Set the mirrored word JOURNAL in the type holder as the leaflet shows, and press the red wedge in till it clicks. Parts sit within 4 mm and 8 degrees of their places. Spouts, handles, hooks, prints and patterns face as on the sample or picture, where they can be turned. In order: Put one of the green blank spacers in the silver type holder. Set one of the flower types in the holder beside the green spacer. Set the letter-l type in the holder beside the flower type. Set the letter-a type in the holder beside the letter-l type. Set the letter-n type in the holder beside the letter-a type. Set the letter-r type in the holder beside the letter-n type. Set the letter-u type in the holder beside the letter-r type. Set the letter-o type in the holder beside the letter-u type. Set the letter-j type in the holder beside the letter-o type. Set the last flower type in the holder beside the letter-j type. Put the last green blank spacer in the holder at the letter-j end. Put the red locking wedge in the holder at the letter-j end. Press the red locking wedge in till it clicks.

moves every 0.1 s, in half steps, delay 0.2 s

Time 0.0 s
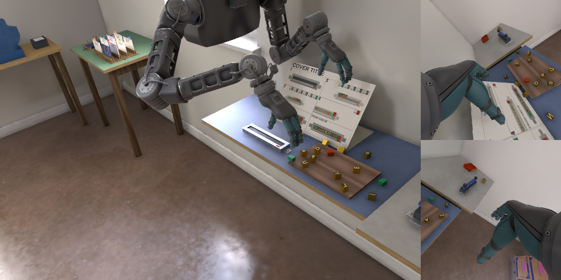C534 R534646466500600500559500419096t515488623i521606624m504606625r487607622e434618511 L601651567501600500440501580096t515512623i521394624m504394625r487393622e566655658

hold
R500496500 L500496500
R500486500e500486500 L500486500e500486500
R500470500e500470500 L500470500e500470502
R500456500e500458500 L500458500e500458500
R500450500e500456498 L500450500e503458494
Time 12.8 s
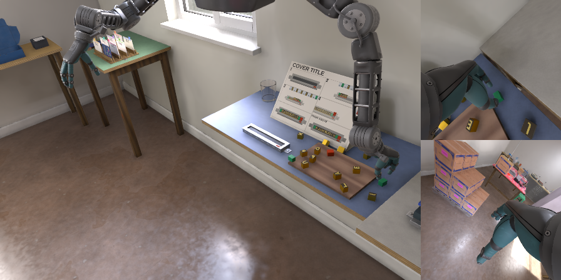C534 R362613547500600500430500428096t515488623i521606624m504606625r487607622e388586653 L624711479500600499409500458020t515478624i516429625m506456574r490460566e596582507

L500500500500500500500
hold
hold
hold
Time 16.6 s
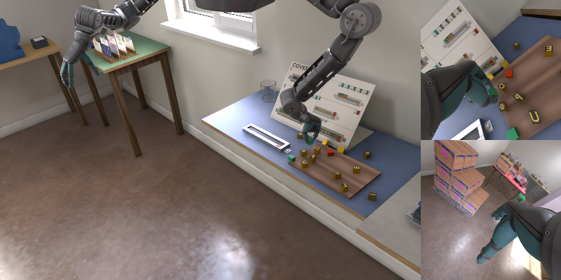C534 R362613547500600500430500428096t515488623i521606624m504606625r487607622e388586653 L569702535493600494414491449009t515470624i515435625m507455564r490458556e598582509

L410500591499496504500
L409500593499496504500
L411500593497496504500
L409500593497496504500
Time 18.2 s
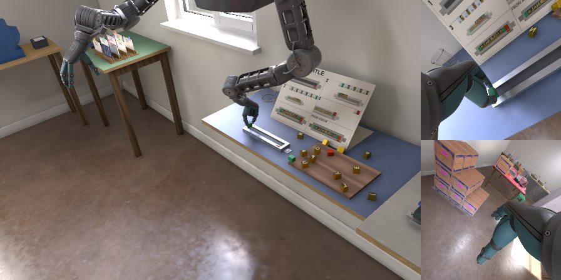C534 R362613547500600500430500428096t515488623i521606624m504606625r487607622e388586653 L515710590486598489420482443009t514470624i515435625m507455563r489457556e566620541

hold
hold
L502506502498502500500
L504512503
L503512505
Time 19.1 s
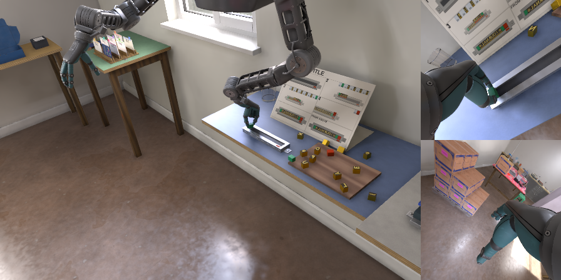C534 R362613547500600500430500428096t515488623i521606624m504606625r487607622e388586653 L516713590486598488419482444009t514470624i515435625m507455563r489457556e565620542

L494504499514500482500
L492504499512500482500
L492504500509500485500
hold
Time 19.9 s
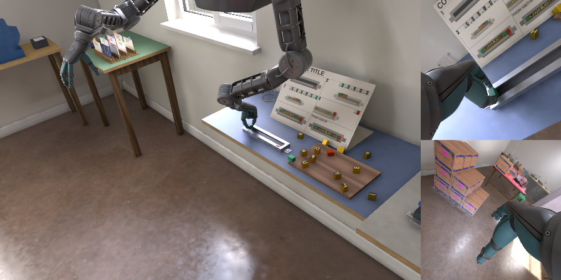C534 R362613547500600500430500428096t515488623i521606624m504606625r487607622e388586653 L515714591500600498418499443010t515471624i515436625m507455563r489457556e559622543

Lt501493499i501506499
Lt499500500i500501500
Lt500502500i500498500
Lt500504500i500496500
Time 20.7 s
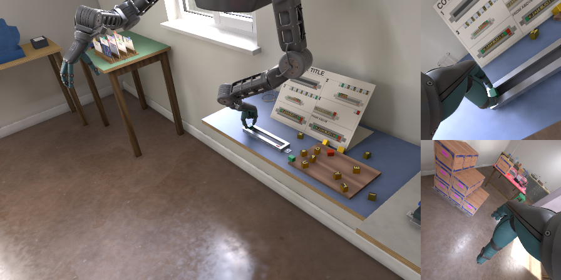C534 R362613547500600500430500428096t515488623i521606624m504606625r487607622e388586653 L515714591500600498418499443016t514474624i515432625m507455563r489457556e559622543

L500494500i500498500m500500506r501501505
L500482500m500500506r501501506
L507468493m500500505
L521456486m500501503r500501504
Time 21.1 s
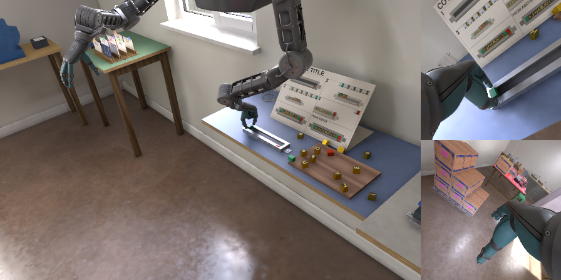C534 R362613547500600500430500428096t515488623i521606624m504606625r487607622e388586653 L515713591500600498418499443018t515476624i515430625m507456569r490458561e559621542

L549462468500502498500t500501500m500500502
L579480450
L597496437500502500500
L604502432500502500500
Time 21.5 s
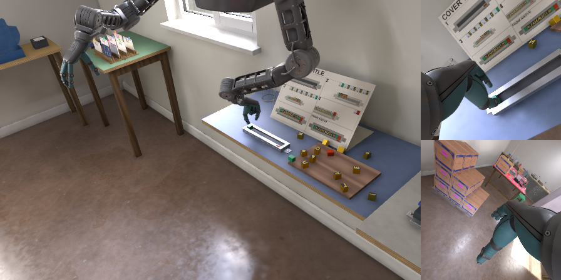C534 R362613547500600500430500428096t515488623i521606624m504606625r487607622e388586653 L522705586500600498417499444019t515477624i515429625m507457573r490459565e569617535

L604502432500502500500
L604502434500504500500
L604500434
L602500434
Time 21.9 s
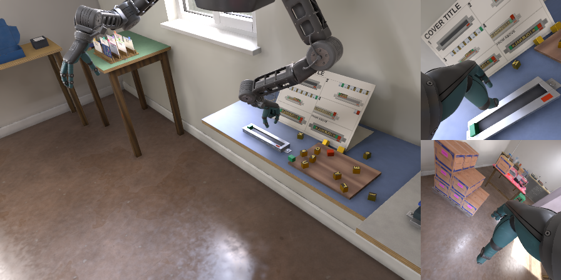C534 R362613547500600500430500428096t515488623i521606624m504606625r487607622e388586653 L544705571500600498416499445019t515477624i515429625m507457574r490459565e585606524

L602500432500502500500
L604502432500504500500
L604502434
L604500434500502498500
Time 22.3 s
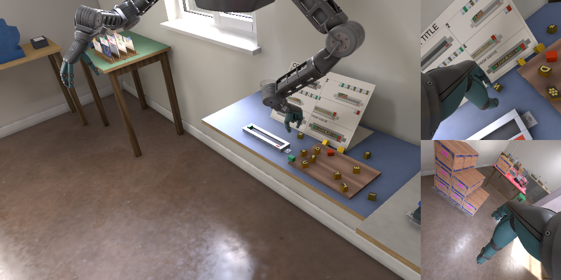C534 R362613547500600500430500428096t515488623i521606624m504606625r487607622e388586653 L566705557500600498415499447019t515477624i515429625m507457574r490459565e596591516

L604500432500504498500
L604500434
L604500434500502500500
L604500432500502500500
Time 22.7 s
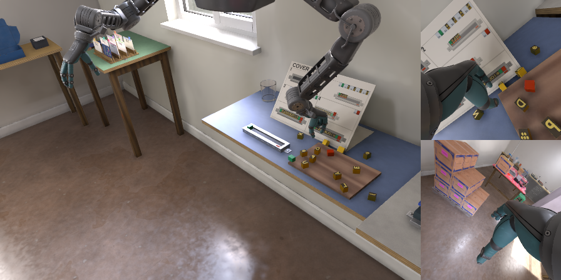C534 R362613547500600500430500428096t515488623i521606624m504606625r487607622e388586653 L585705544501600498414500448019t515477624i515429625m507457574r490459565e600582512

L604500434502504500500
L602502434
L593506440500502500500
L577512449
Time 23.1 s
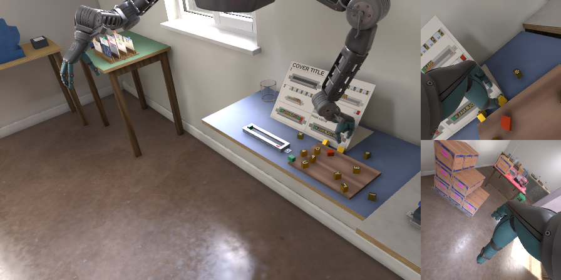C534 R362613547500600500430500428096t515488623i521606624m504606625r487607622e388586653 L610705528500600499413500450019t515477624i515429625m507457574r490459565e604571508

L553520467500502500500
L525526484
L507522497
hold
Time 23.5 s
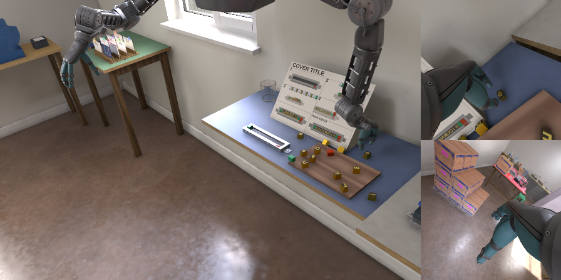C534 R362613547500600500430500428096t515488623i521606624m504606625r487607622e388586653 L624708518500600499413499451019t515477624i515429625m507457574r490459565e604573509

hold
hold
hold
hold
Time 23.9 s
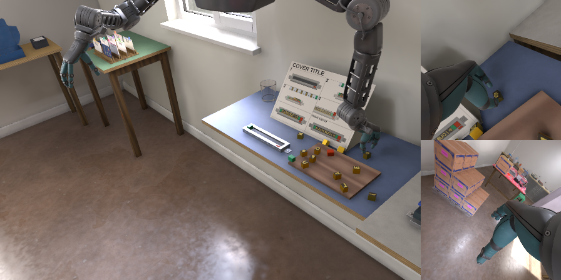C534 R362613547500600500430500428096t515488623i521606624m504606625r487607622e388586653 L625711518500600499413499452019t515477624i515429625m507457574r490459565e604574510

hold
L500512500500498500500
L500522498500496500500t500496500i500504500
L500528500498496500500
L500524498498496500500t500496500i500504500
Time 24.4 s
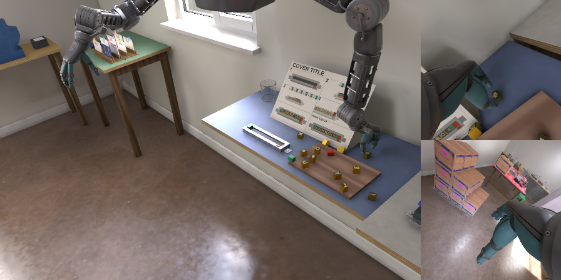C534 R362613547500600500430500428096t515488623i521606624m504606625r487607622e388586653 L625712518500600499413499451019t515477624i515429625m507457574r490459565e604575510

L500514500t500497500i500504500
L500504500t500497500i500504500
Lt500497500i500504500
Lt499500500i500501500
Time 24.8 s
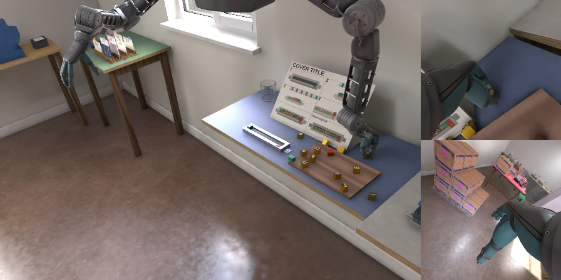C534 R362613547500600500430500428096t515488623i521606624m504606625r487607622e388586653 L625716518500600498414499449012t515472624i515435625m507457574r490459565e602579512

Lt500495499i501505499m500500499
Lt501489497i502511497m500500497r500500497
Lt502486496i502513496
Lm500500497r500500497
Lt501486497i501514496m500500497r500500497
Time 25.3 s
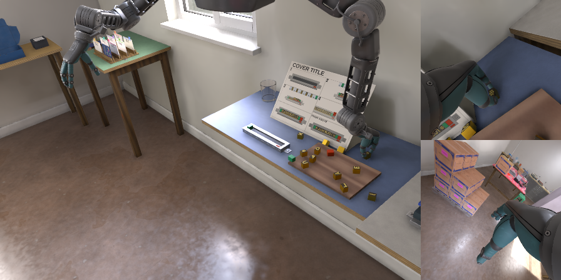C534 R362613547500600500430500428096t515488623i521606624m504606625r487607622e388586653 L625716518500600498414499449010t515471624i516436625m507456572r490459564e602579512

Lm500500497
L500498500t501486496m500500497r500500497
L500488500
L500474500m500500497r500499497
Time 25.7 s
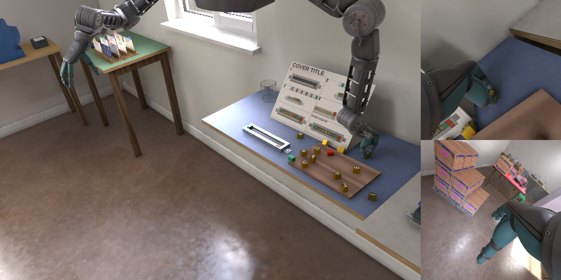C534 R362613547500600500430500428096t515488623i521606624m504606625r487607622e388586653 L625716518500600498414499449009t515471624i515437625m507456568r490459560e602579512

L498448500500498500500
L491432504500490500500m500500497r500499498
L466444520500468500500
L438468539500446502500m500499498r500499499
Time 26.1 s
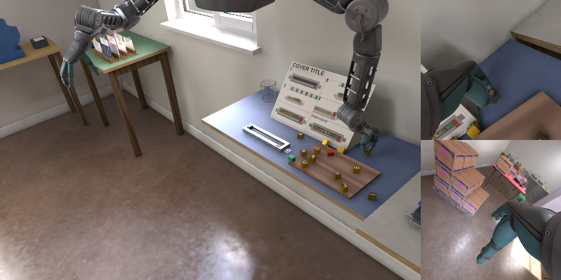C534 R362613547500600500430500428096t515488623i521606624m504606625r487607622e388586653 L624708518500600498415499448009t515471624i515436625m507456565r490458557e605570508

L419488552498432502500
L417496554498426502500
L414500555498422502500
L412500555498422502500
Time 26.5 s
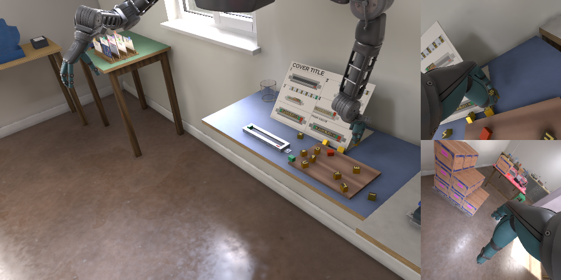C534 R362613547500600500430500428096t515488623i521606624m504606625r487607622e388586653 L613702525500600497437498423010t515471624i515436625m507455563r490457556e605566507

L412500557496424501500
L412500557496424501500
L412500557496424499500
L410500554496424499500
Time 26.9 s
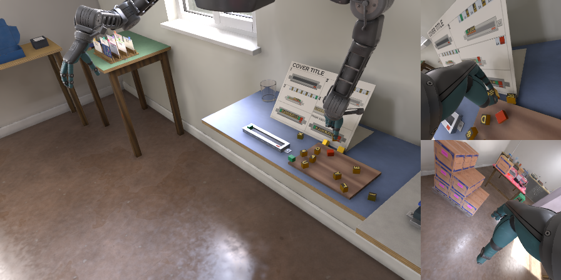C534 R362613547500600500430500428096t515488623i521606624m504606625r487607622e388586653 L595702537501600494488495401010t515471624i515436625m507455563r490457556e605567507

L410500554496424499500
L415500553496426499500
L428500548496436499500
L440498538498448500500
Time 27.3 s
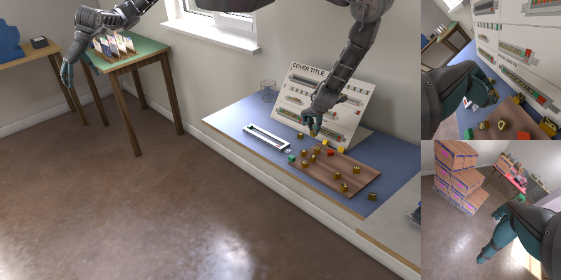C534 R362613547500600500430500428096t515488623i521606624m504606625r487607622e388586653 L576702549505600493543491410010t515471624i515436625m507455563r490457556e606569510

L445498530498456500500
L438498537498450498500
L424500545496438497500
L416500555496428497500
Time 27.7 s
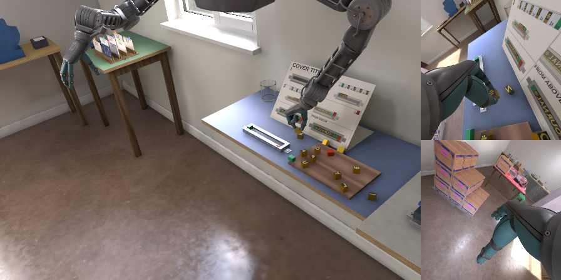C534 R362613547500600500430500428096t515488623i521606624m504606625r487607622e388586653 L562703558509599494579489439010t515471624i515436625m507455563r490457556e603576510

L412500555499424496500e491562547
L409498552499424496500e486568554
L411498552499424496500
L413500553499424496500
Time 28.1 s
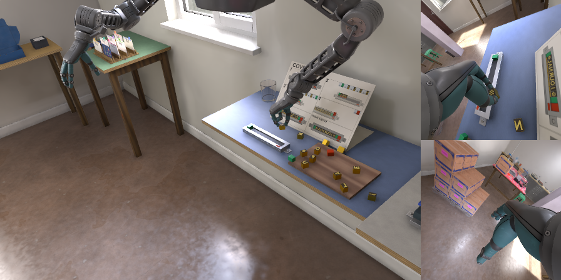C534 R362613547500600500430500428096t515488623i521606624m504606625r487607622e388586653 L544703570513599499598487487010t515471624i515436625m507455563r490457556e602589520

L415500551499426496500
L422506544499434496500
L440520536499448496500e464554581
L461530521498466498500e467540555
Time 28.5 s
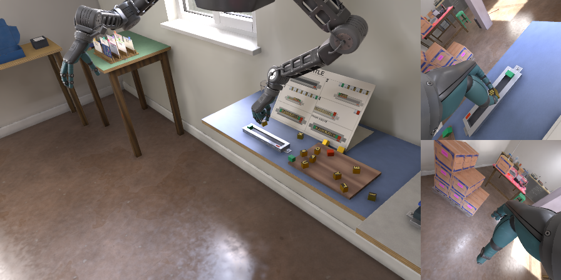C534 R362613547500600500430500428096t515488623i521606624m504606625r487607622e388586653 L528703580515599506592484535010t515471624i515436625m507455563r490457556e599600534

L480532508500484500500
L495522503
L500510500500500500500
hold
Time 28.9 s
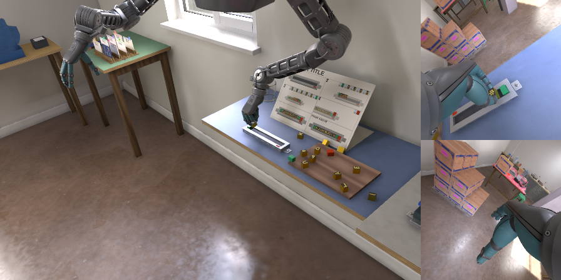C534 R362613547500600500430500428096t515488623i521606624m504606625r487607622e388586653 L519708586514598510579483559010t515471624i515436625m507455563r490457556e593609547

hold
hold
hold
L496506501498498500500
L493512505
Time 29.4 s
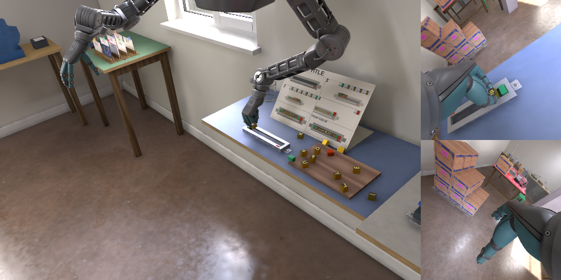C534 R362613547500600500430500428096t515488623i521606624m504606625r487607622e388586653 L519710586514598510579483559010t515471624i515436625m507455563r490457556e592609547

L493512505
L496506499
L497504495500500502500
L495504495497500506500
